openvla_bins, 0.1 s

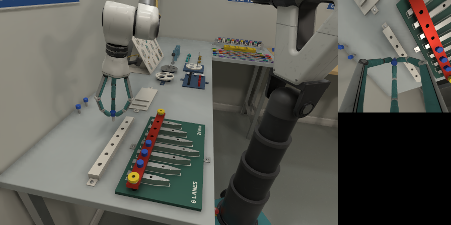R -188 -2 657, -21 80 57, 26 60 -75, 15, tips 0 -14 199, 11 7 199, -14 7 199. Base. Camera 473, 7 -84 -54

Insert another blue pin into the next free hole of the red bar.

147 132 124 128 133 130 1 128 128 128 128 128 128 128 128 128 128 128 128
